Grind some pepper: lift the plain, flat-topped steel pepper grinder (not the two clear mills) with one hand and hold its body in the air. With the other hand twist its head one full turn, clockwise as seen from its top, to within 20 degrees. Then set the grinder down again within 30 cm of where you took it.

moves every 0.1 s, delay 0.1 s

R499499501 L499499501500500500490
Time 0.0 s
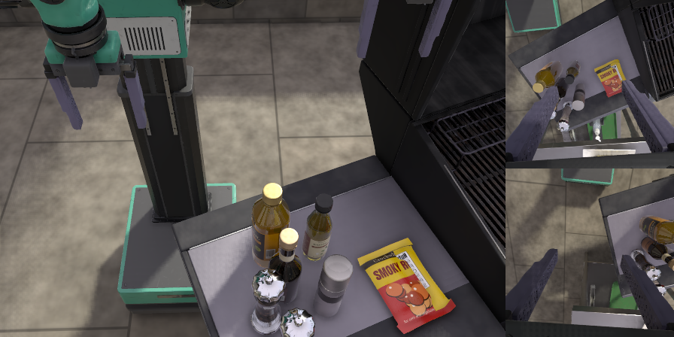C553 R447627368500600500600500503080e379581395 L549613391500600500600500503080e481562419

R499499501500488500500 L499506496497502501500
R499500502500469500500 L498517487492506503500
R499500501500456500500 L498526480489509505500
R499500501500452500500e500510494 L499529476487511506500
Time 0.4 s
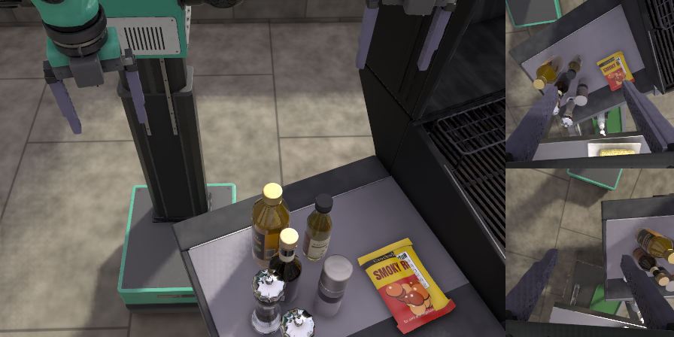C553 R447627368500600500592500540080e379584393 L549620386496600491600504495080e483562419

R499499501500451500500 L499530475486511506500
R499499502500451500500e500507496 L499530475485511506500e517503496
R499500502500452500500e500501500 L498530476485511506500
R498500501500452500500 L498530476485511506500
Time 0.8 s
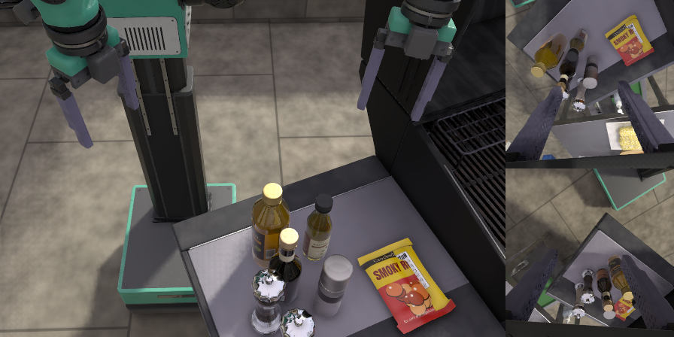C553 R447628368500600500543500590080e379587391 L549633374483595473597511477070e491562418

R498499501500452500500e501501499 L498530476485511506500
R499499501500452500500e500498501 L498530476485511506500
R499499501500452500500 L497530477486511506500
R499499501500452500500e500499501 L497531478486511505500
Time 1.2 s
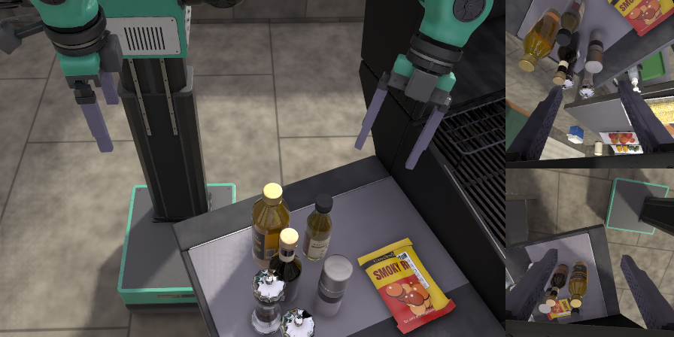C553 R447627368500600500474500597080e379587391 L548646364469586459590513459070e505566418

R499500501500451500500 L496531479485511505500
R498499501500451499500e500500500 L495531482485511506500
R498499502500452500500e500499501 L495532484486511506500
R498499502499452500500e501500500 L495533485486511506500
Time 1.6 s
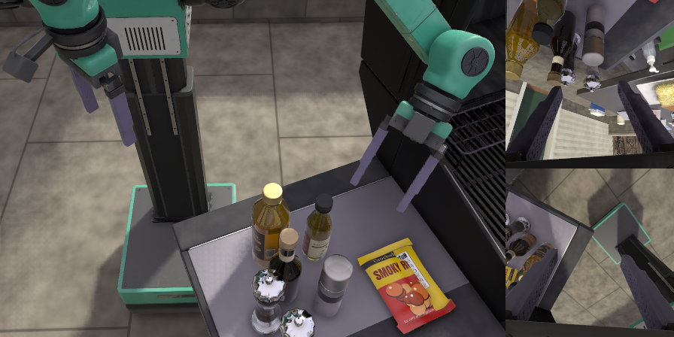C553 R447627368500600500417500556080e379587391 L547660355454573449581511442070e520576418

R499500502500452500500e501499500 L494534487485510506500
R499500501500452500500 L493534489485510506500
R499499501500453500500e501501499 L494532491486510505500e523547495
R498499501500455500500e501498501 L495529494488509505500e510548485
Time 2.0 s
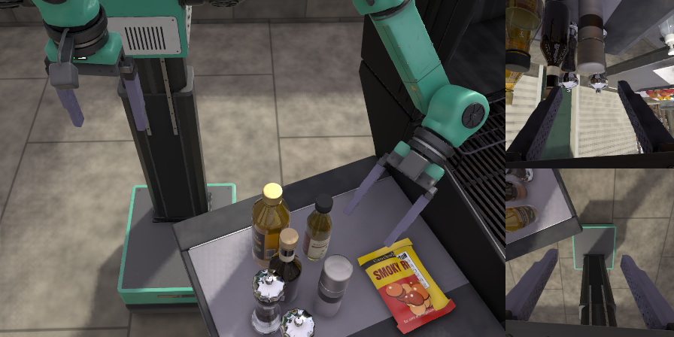C553 R448628368500600500401500490080e379587391 L545675350439557445570505429070e533593417

R498499501500457500500 L494526497490507504500e497545473
R498500501500455500500e501499500 L494525498493504502500e488539472
R498500501500460500500e501498501 L494521498497502501500e489530479
R498499501500477499500 L496511499e494517491
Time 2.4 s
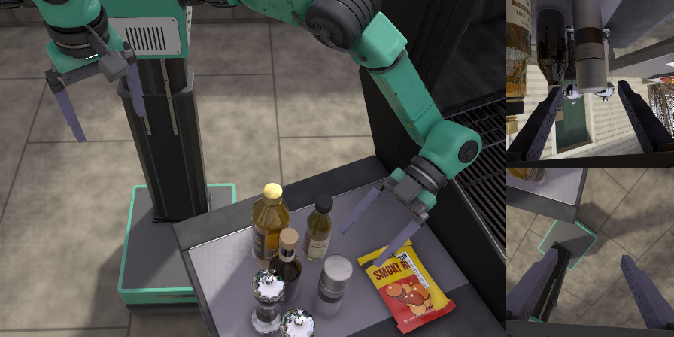C553 R447628368499600500422499438080e379587391 L543685348433549444564500423070e531607409

Le497506497
L499498502
hold
hold
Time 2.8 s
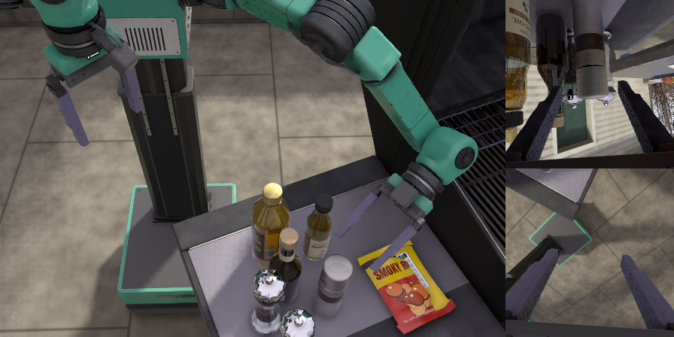C553 R447627368500600500430500429080e379587391 L543687348433548444564501423070e530611406

hold
R498499502 L498498501
L497498502
hold
R498499502
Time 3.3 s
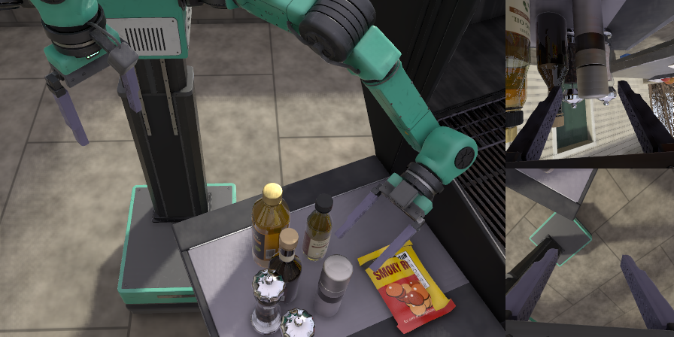C553 R447627368500600500430500429080e378587391 L542686348433548444564501423070e529610406

hold
hold
L495507497e497510495
L490518492499500499500e489521487
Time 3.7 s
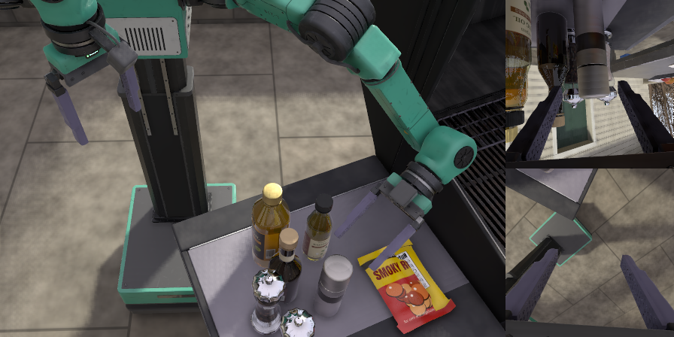C553 R447627369500600500430500429080e378587391 L542688348433548444564501423070e529611405

Re501500500 L486526488e483530483
L484528487e482535485
L485526488e484534490
L487524490e486532495
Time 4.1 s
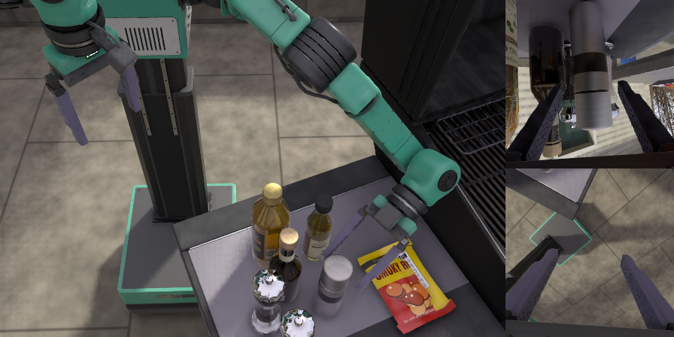C553 R447627368500600500430500429080e378587392 L536699342433548444564500423070e522624399

R499499502 L489520492e491526499
L490517493e493522501
L492513494e495518502
L493510496500500500460e496515503
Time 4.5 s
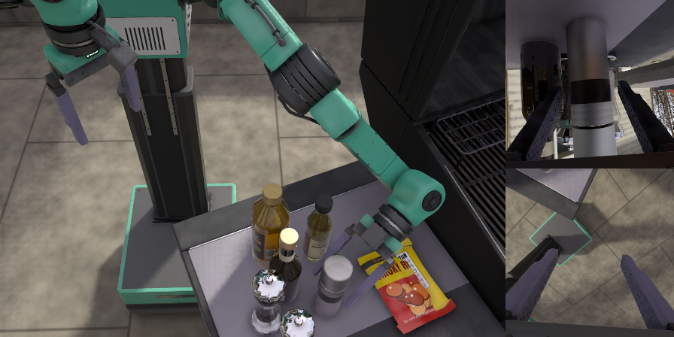C553 R447627369500600500430500429080e378586391 L532707339433548444564500423070e519632399

L495506498500500500460e497511503
L497502499500500500460e497507502
L498499500500499500460
L499499501500499499490
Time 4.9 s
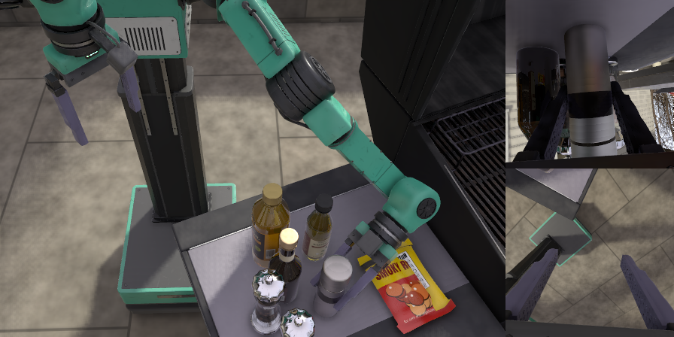C553 R447627369500600500430500429080e378587391 L531709338433548444564500423049e517637399

L499499501500500500490
L499499501500500500490
hold
hold
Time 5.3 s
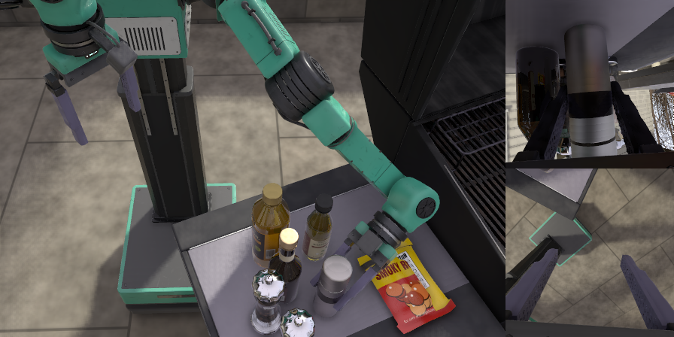C553 R447627368500600500430500429080e378587391 L531709338433548444564500423049e517637399

hold
R502498497499499499500 L499487501e495494494
R507496493497498498500 L499474501500501499500e489485488
R509495490496498498500 L498461501498504498500e487477486
R509494489496497497497 L497453502497507496500e489471487
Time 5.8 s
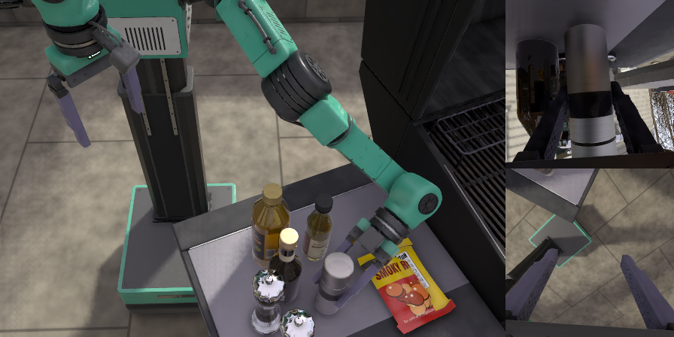C553 R449627367501600498431500428080e379586391 L532705338433549444564500423049e515633397

R511494488495497496500 L497447503497509495500
R513493487494497496496 L497445503497510495500
R515493485494496496500 L497445503496511495500
R517492484494496495500 L497446502496511495500e496470499
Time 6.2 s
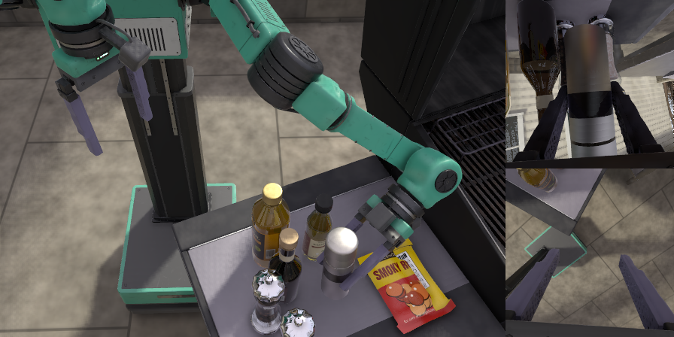C553 R455624360507599491434498425076e385587391 L531682338431552451553491416049e509617391

R517492484494496495500 L494446501497511494500e498462502
R516492484493496495500 L490446501497511494500e499455507
R514493485493496496497 L482449500496511494500e495455509
R513493486494497496500 L473453498496511494500e487463506
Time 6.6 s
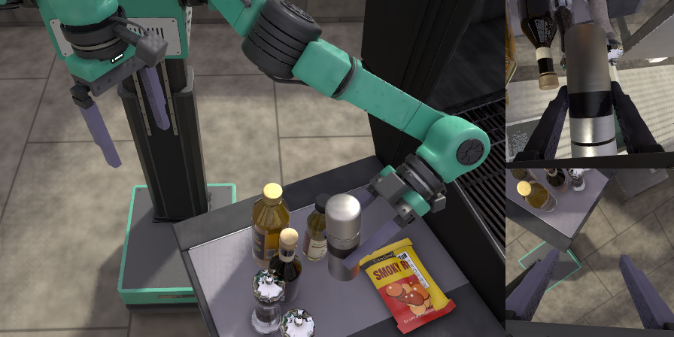C553 R463621352514598483439495421073e390587391 L529660338428556459539483409049e506599393

R512493486495497496500 L464461495497511494500
R512493487495497496500 L457469492497511494500
R511494488495497496500 L452479490497511495500
R511494488495497496497 L450488491497511495500
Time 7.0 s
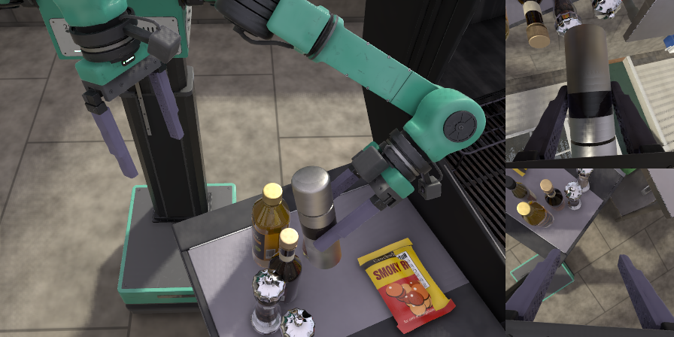C553 R469618346520595477442492419073e394587391 L514645335428561467522476406049e493589394

R510494490495497497500 L452494492497510495500
R510494491496498497500 L456497493497509495500
R509495493496498497500 L460498494497508496500
R508495493496498497500 L465498494497507496500
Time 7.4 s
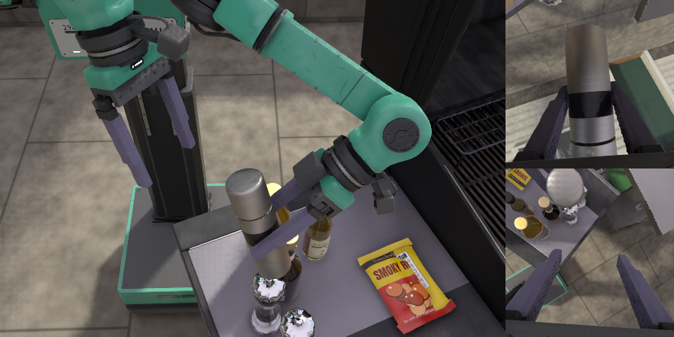C553 R474616341525593473445490417070e398587392 L494644331429566475507471405049e480587394

R507496493497498498500 L470499495498506497500
R506496494497498498497 L475499497498504497500
R503497497498499498497 L486499499
L495498501499501500500
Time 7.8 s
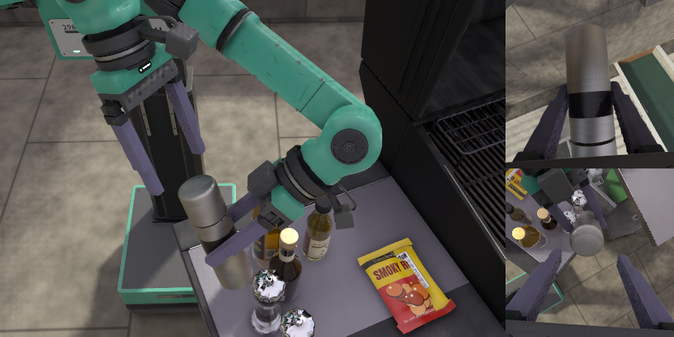C553 R477615338528591470447488416070e400588392 L483644328431569478498468405049e474587395

L499498502
hold
hold
hold
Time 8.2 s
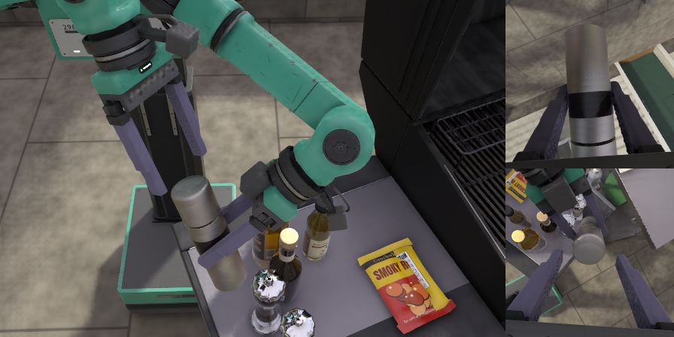C553 R477615338529591469447488416067e400588392 L483644328430568478498468405049e474587395

hold
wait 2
R499498503
hold
hold
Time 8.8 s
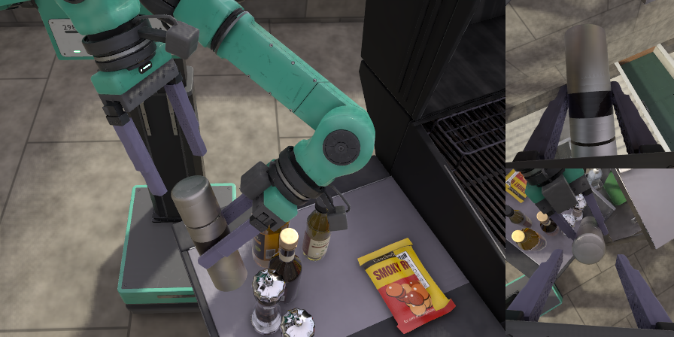C553 R477615338529591469447488416067e400588392 L483644328430568478498468405049e474587395

L498498502
hold
R498501502
R502512498498497501500
R506522493497495502500e504509497
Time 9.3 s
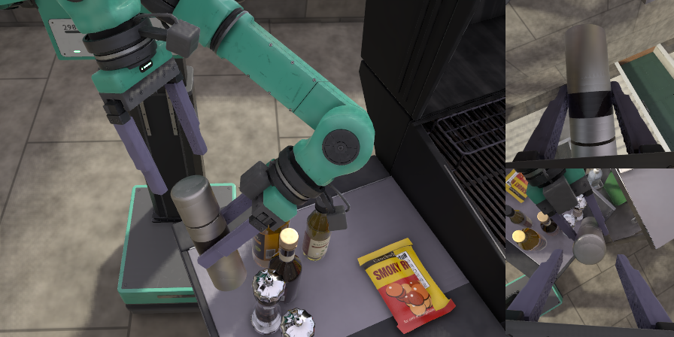C553 R477615338529591469447488416067e400588392 L482644328430568478498468405049e474587395

R507526492498495502500e506510497
R506523493499497501500
R505518495499498500500
R503513497
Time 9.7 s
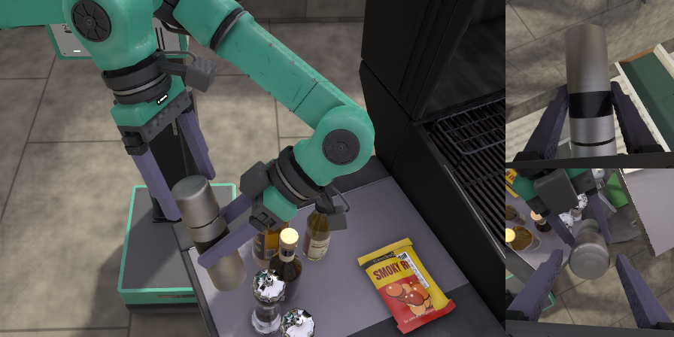C553 R481626334528591469453485413067e402593390 L483644328430568478498468405049e474587395

R500506500
hold
R498499502 L499498502
R499499501500500500460
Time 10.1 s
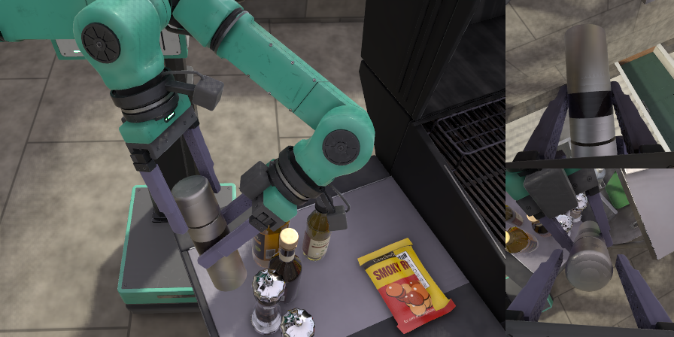C553 R481629333529591469454484413067e402594390 L482644328430568478498468405049e474587395

R499499501500500500460
R499500502500500500460
R498499501499501500460
R497499501499501500490
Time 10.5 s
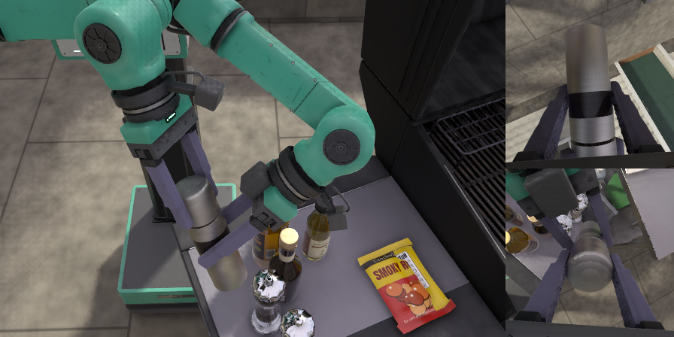C553 R482629333529591469454485413049e403594390 L483644328430568478498468405049e474587395

R497499501499500500490
R498499501500500500490
hold
hold
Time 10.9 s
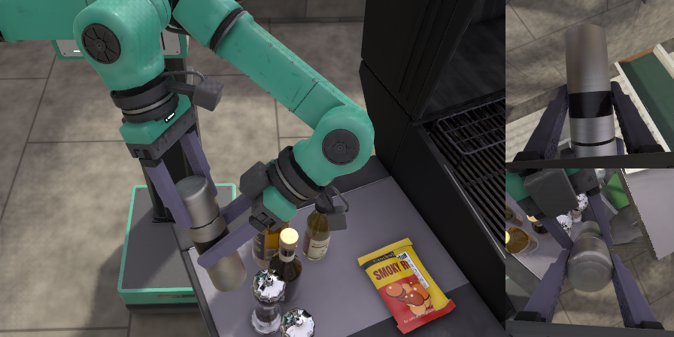C553 R482629333529591469454485413049e403594390 L482644328430568478498468405049e474587395

hold
hold
hold
R497499501503513495500 L498498502500499500500
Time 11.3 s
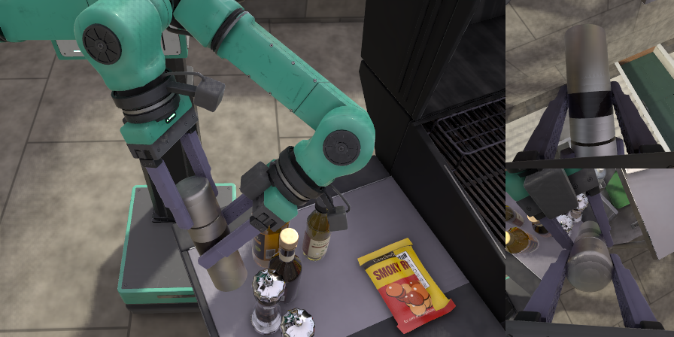C553 R482629333529591469454485413049e403594390 L483644328430568478498468405049e474587395

R498499501508528490500 L499498502
R498499501512540487500e503498502 L499498502499498501500e502498502
R499499501514548485500 L500498502499497501500e503495503
R499499502515551483500 L500498502499497501500e503494503
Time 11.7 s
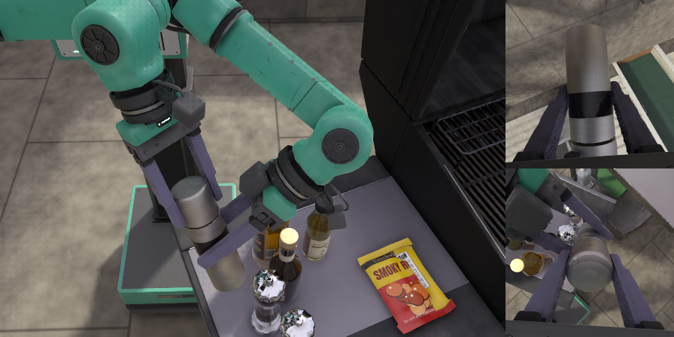C553 R482629333529591469415509448049e403593391 L482644328430567476501467406049e474586396

R498499502515552483500 L499498502499497501500e502494503
R497499501515552483500 L499498502499496501500e501495503
R497499501516552483500 L499498501499496500500
R498499501516552483500 L499498501499497500500
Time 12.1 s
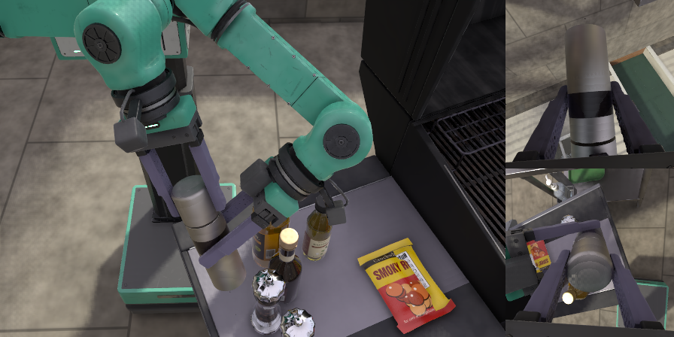C553 R482629333529591469410536523049e403593391 L482644328430566472506466406049e474583397

R498499501516552484500 L499498501499497500500
R498500502516551484500e504498502 L500498502498497500500
R498500502516551484500 L500498502498497500500
R497499502516552483500 L499498502498497500500
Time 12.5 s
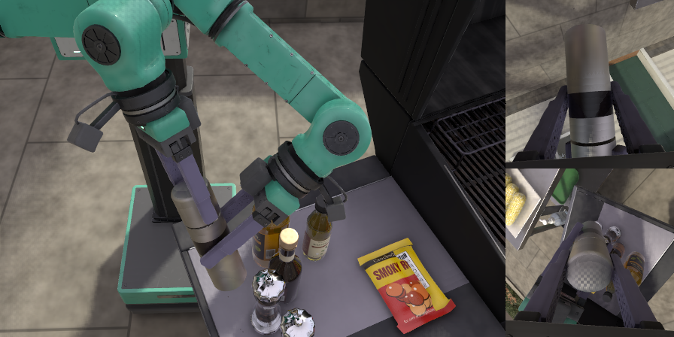C553 R482629333529591470462540583049e403592391 L483644328430564468510466407049e473583398

R497499502517552483500e504498502 L499498501498497500500
R497500502517552483500 L499498501498497501500
R498499502517551483500 L499498501498497501500
R498499502517551483500e503498502 L499498501497497501500
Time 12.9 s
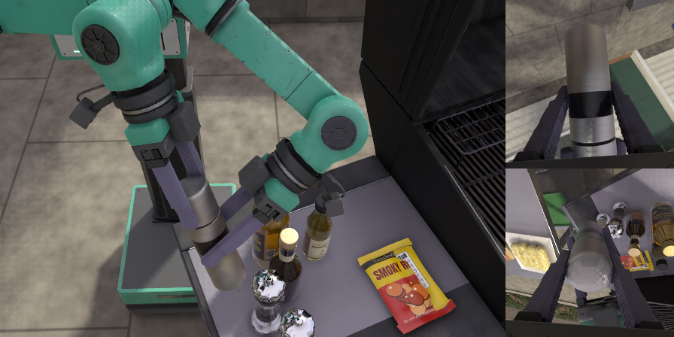C553 R482629333529591469539518590049e403591391 L482644327431563464515465408049e472582398

R498499502517551483500 L499497501498497501500
R498499502517551482500 L499497502498498501500
R498499502516551482500e501498501 L499498501497498501500
R498500502516551482500 L499498501497497501500
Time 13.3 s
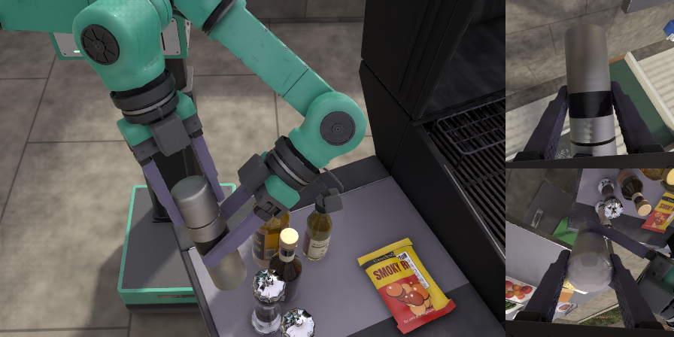C553 R482629333529591469591485539049e403590392 L482644327432562461519463409049e471582399

R499499502517551482500 L499498502498497501500
R498499502517551482500e501496502 L499498502498497501500
R499499502516551482500 L499498501498498502500
R498499502516551482500 L499498501498498502500
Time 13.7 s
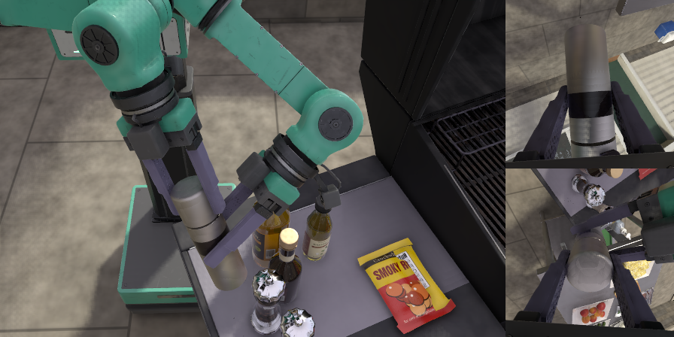C553 R482629333529591469584461463049e403588393 L483644327433560456524462411049e470581400

R499499502516551482500 L499498502499497502500
R498499501516551481500e501496502 L499498501499497501500
R498498501515550482500 L498497501499497501500e503496503
R498498502512542485500 L498497502499498502500e506493503
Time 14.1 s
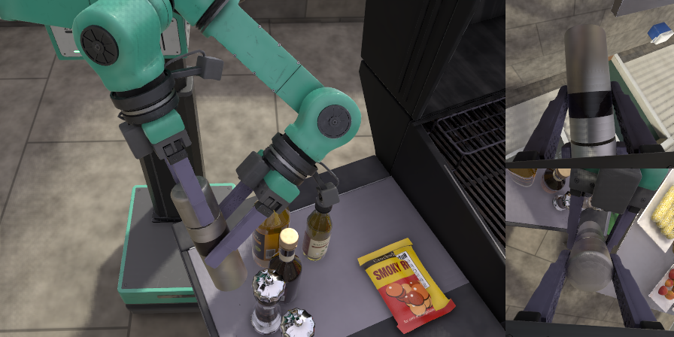C553 R481629333529591469524462411049e403586394 L483644327434559452528461413049e469580401

R499499502509532489500 L499498502499498502500e506494502
R499499501506521492500 Le504497501
R499499501504513495519
R499499501502507497500
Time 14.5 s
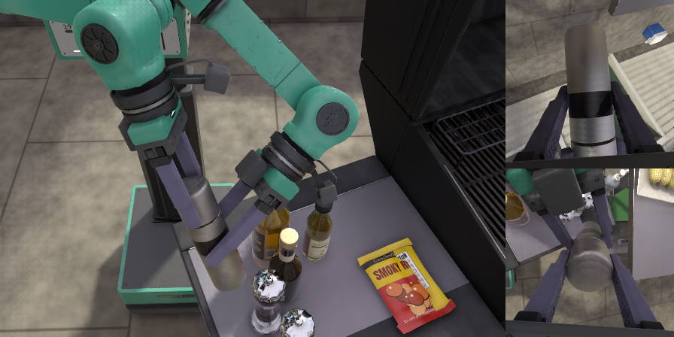C553 R482629333529591469488471405049e404585395 L483644327435557451530460413049e470578402

hold
R498499502499501499500
hold
hold
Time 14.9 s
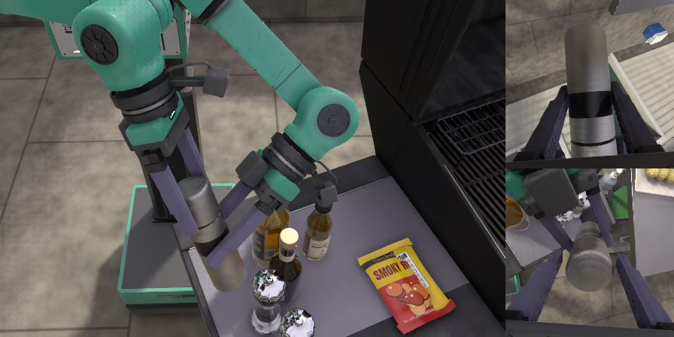C553 R482629333529590468485472405068e403584395 L483644327434557451530461413049e471578402

R499499502500500500500
R499499501
hold
hold
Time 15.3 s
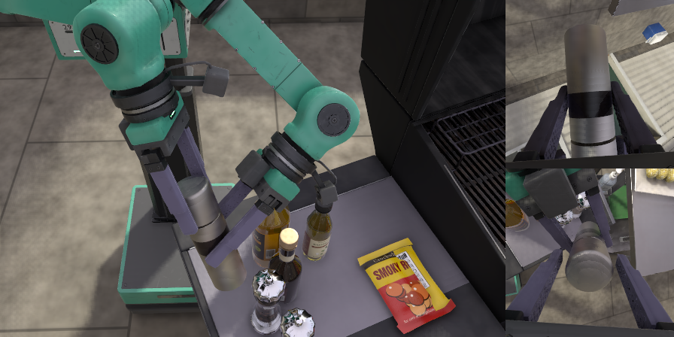C553 R482629333529590468485472405068e403585395 L483644327434557451530460413049e471578402

hold
R495489506
R492478509
R489469513
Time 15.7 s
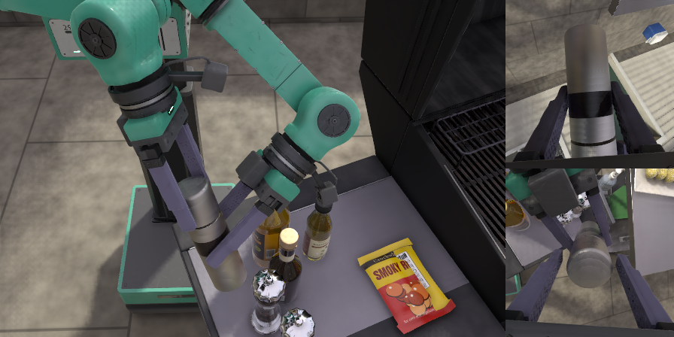C553 R481625334529590468484472405068e402583396 L483644327434557451530461413049e471578402

R487465515 L500498503
R487465514 L511498505501498501500
R489470512500500500512e498489508 L525498508502497502500
R494482507 L539498510503496504500
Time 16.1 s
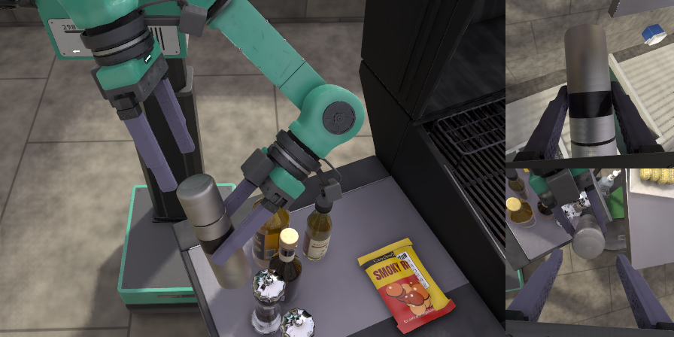C553 R476611339529590468484471405068e399577399 L488643328435557450533462414049e474578401

L548499512504496505500
L553501512504495506500
L553504513505494506500
L551510513505494505500
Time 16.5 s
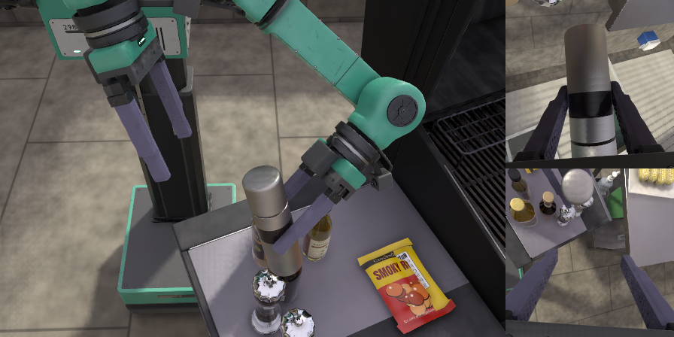C553 R476610340529590468484472405080e399577400 L509645333433554449542471414049e490581398

L547519513504494505500
L540530511504494505500
L532539509504494506500
R498500502 L521547506504494506500
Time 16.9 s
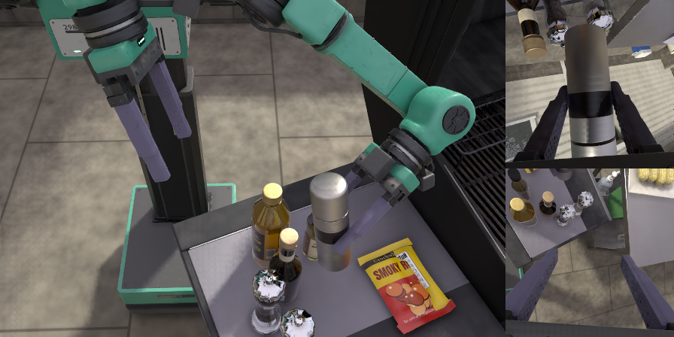C553 R476610340529590468484472405080e398576400 L527657337433552448551481416049e507591396

L512552503505494505500
L504554502505494505500
L500553501504494505500
L498550501504494505500e507543497
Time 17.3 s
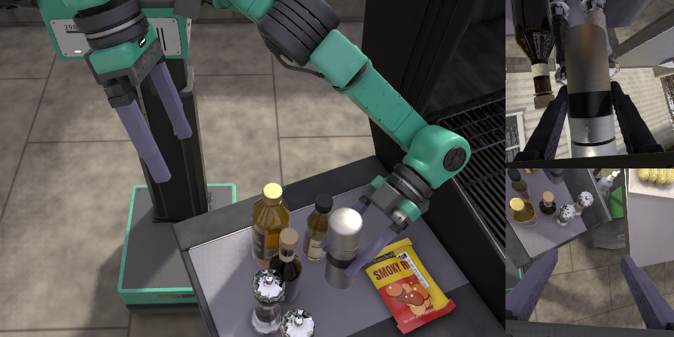C553 R476610340529590468484472405080e398576400 L531680338433550446559491419049e515607395

Re503502499 L498547501504495504500e499550496
L497542501503496503500e497549498
L497537500502496503500e497545503
L497531500e498539506
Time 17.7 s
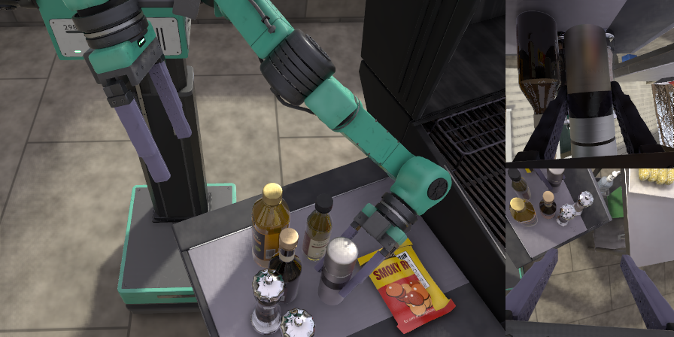C553 R476610340529590468484472405080e398576400 L532699338433549444564499423049e515626395

L496525501e500533507
L497519501e501525509
L497514501500500500500e503519509
L498507501e502513506
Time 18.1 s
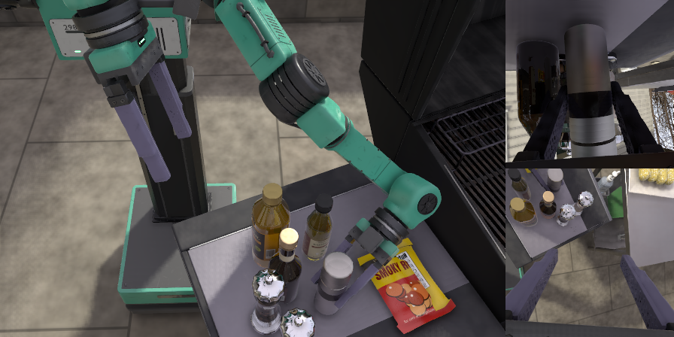C553 R476610340529590468484472405080e398576400 L531708338433549444564500423049e515637398

L498502501500500500521e499508503
Le498505502
hold
L498499501
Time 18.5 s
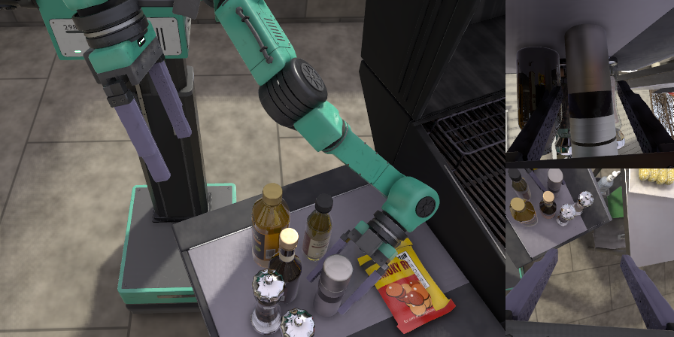C553 R475610340529590468484472405080e398576400 L531709338433549444564500423070e514639399

hold
hold
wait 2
L505486507
L512473513
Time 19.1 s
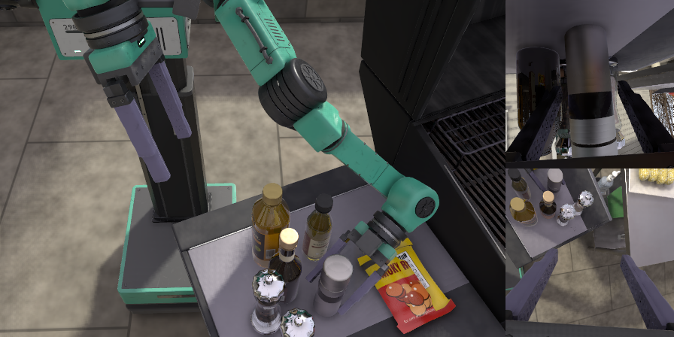C553 R476610340529590468484472405080e398577400 L531709338433548444564500423070e514638398

L516463516
L517459517
L516455516e501478496
L513453514
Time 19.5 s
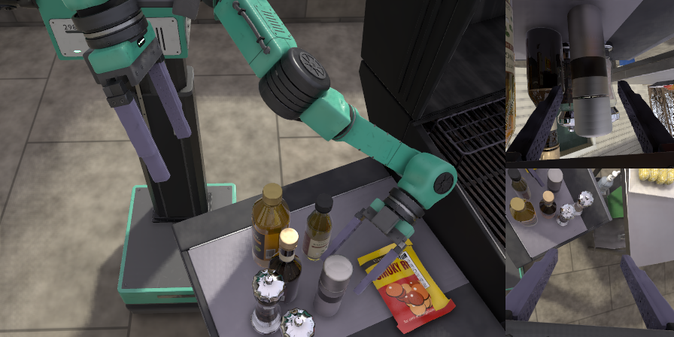C553 R475610340529590468484472405080e398576400 L539694344433549443565499424070e515628395

L509455510e502472498
R498499501 L505459507500501500510e504469499
L503463505e505467502
L502468504e506468505
